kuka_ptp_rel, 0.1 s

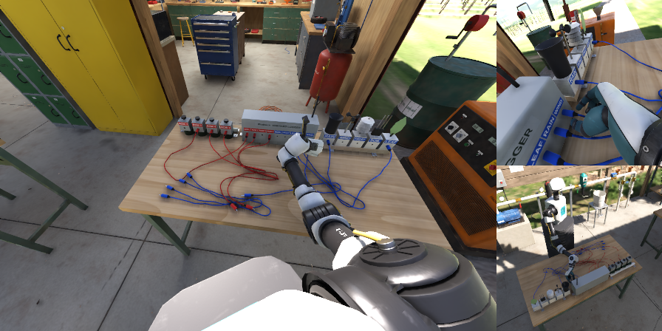R joints 26 22 64 -33 -68 140, 556 -563 63, 69 -33 -64, -49 -86 -9, 10, tips 15 29 124, 15 64 125, 6 44 74, -10 41 64, -21 39 59. Torso joints 395. Base. Head -22 48. Camera 71 -34 635, 61 -25 -75, -37 -93 0

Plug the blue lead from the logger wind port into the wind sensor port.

PTP_REL {A1 -0.94, A2 0.02, A3 2.08, A4 0.30, A5 -1.18, A6 -0.42}
GRIP(9.8)
SET_ring({ring_x 0.0, ring_y -1.0, ring_z 0.3})
